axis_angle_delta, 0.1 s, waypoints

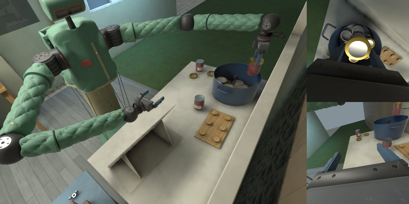R 602 139 992, -17 98 -14, 99 17 0, 110. L 909 717 1056, 0 0 -100, 49 -87 1, 71. Base. Camera 1180 -261 1621, -60 40 -70, 66 74 -14

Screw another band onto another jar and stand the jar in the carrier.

right position: 0.0 0.1 0.0; rotation: 0.39 -0.16 0.91 0.3; gripper: 11.0
left position: 0.0 0.0 -0.9; gripper: 6.2
base: 0.0 0.0 0.0
